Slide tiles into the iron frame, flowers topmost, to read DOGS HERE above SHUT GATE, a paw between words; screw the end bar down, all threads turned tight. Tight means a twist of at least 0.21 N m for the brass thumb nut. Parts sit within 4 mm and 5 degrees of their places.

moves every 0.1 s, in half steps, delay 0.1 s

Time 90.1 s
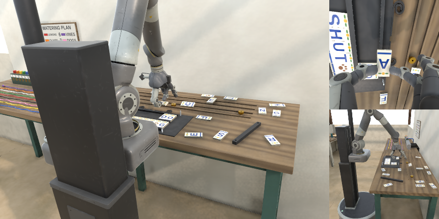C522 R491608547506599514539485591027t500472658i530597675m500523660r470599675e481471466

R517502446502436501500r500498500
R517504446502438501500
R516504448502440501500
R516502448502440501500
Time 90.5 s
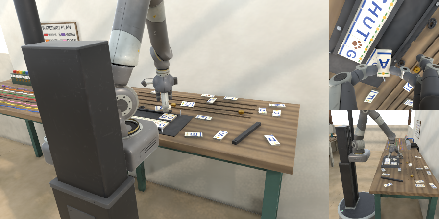C522 R494609534499599517490483598027t500472658i530594676m500523660r470596675e484469455

R518502447502440501500
R518504447502440501500
R516504448502438501500
R517512443500434503500
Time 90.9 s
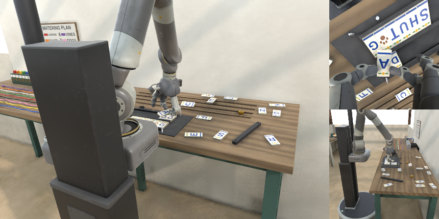C522 R498610523490598516447481583027t500472658i530594676m500523660r470595676e490469446

R518524442500432503500
R515536458500450503500
R505542478500474500500
R498534493498490499500
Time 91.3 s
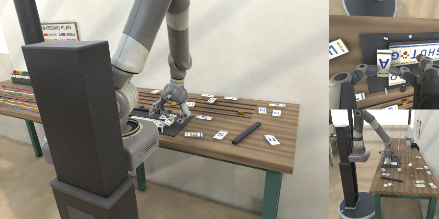C522 R501616511482598511416479550027t500472658i530594676m500523660r470595676e502474438

R498518499
R501506498
hold
hold
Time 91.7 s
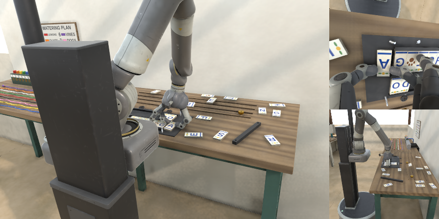C522 R501621510482598510414479546027t500473658i530594676m500523660r470595676e507477441

hold
hold
R499498502t500502499m500496498
Rt500501500m500499500
R499498502t500499500m500502500
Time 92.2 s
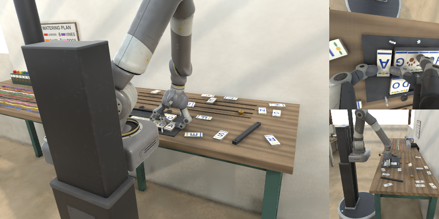C522 R501621510482598510414480547027t500473658i530594676m500523660r470595676e506477441

R497498500t500497500m500503500
R495498496t500495500m500505500
R494498492t500494500i500507497m500507500r500506497
R484498494t500496500i500516492r500519490
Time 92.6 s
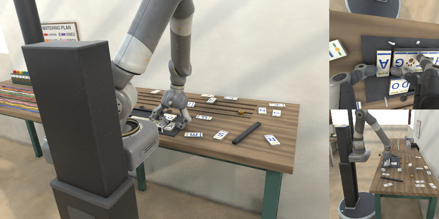C522 R500621510482598510414479547033t500470658i530594676m500526661r470595676e506476441

R472498502t500498500i500517491r500519489
R459498515i500516490r500520487
R452498522i500516489r500513490
R462498520i500513490r500510492
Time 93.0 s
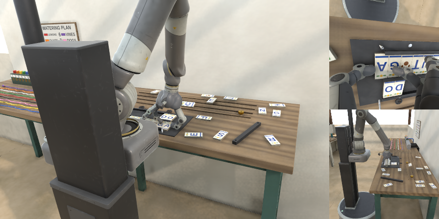C522 R493621511482598510414480547041t500467657i530613666m500531661r470617663e504475443

R474498515
R486498507t500501501i500504496
Rr500502499
hold
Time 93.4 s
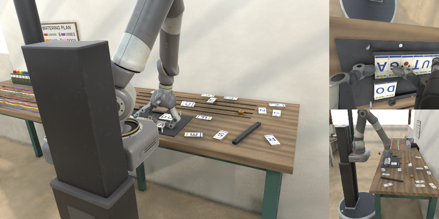C522 R488621514482598510414480547041t500467658i530623658m500531661r470624658e502474447

Rt500501500i500501499
R500498500t500501500
hold
R500494500
R500478500t500501500e496496480
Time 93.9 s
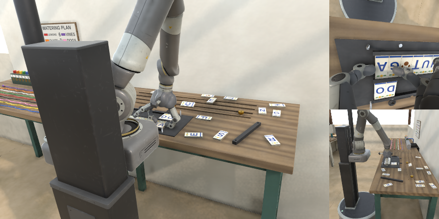C522 R488621514482598510414480547040t500467658i530624657m500531661r470625657e502475447

R500460500e485490469
R500452500e472484468
R500454500
R500472500t500499500
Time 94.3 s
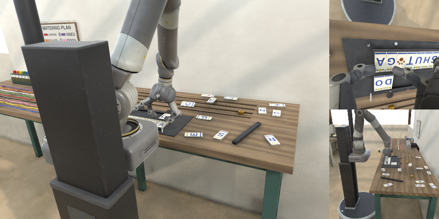C522 R488613514482598510414480547040t500468658i530624657m500531661r470625657e498472441

hold
R500498500
hold
B501500500
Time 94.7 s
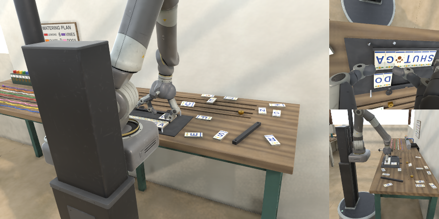C522 R488610514482598510414480547040t500467658i530624657m500531661r470625657e495471439

B510500500
B524500500
B537500500
B542500500
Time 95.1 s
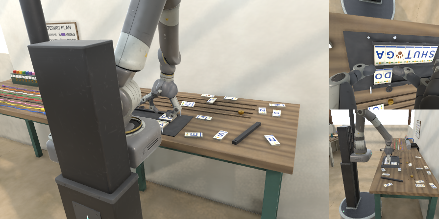C522 R491610520482598510414480547041t500467658i530624657m500531661r470625657e498471443

B536500500
B522500500
hold
hold
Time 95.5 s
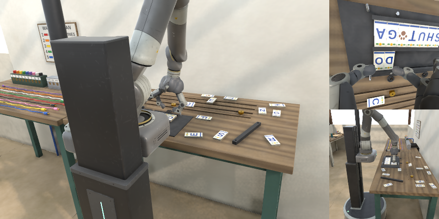C522 R498611532482598509414479547041t500467658i530624657m500531661r470625657e505471457

hold
hold
hold
hold
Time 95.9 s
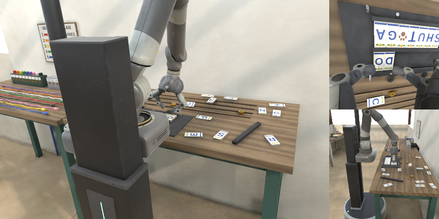C522 R497610532482598510414480547041t500467658i530624657m500531661r470625657e505471456

R517496499
R540496500
R569496499498500499500
R595494499498498496500
